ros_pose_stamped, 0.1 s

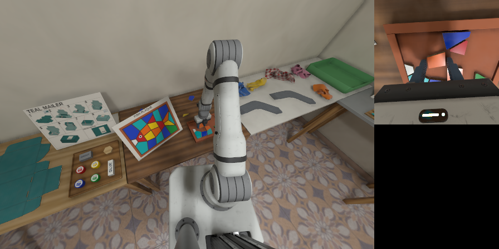R 507 -2 36, 0 0 -100, 34 -94 0, 44. Base. Camera -5 145 820, 56 -4 -83, -8 -100 0
pose: {position: {x: 0.5073, y: -0.0017, z: 0.0359}, orientation: {x: -0.985, y: -0.171, z: 0.000, w: 0.001}}
gripper: {position: 0.0436}
base: {forward: 0.0000, left: 0.0000, turn_left: 0.000}

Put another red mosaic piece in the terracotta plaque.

pose: {position: {x: 0.5090, y: -0.0018, z: 0.0451}, orientation: {x: -0.986, y: -0.169, z: 0.000, w: 0.001}}
base: {forward: -0.0001, left: 0.0000, turn_left: 0.000}
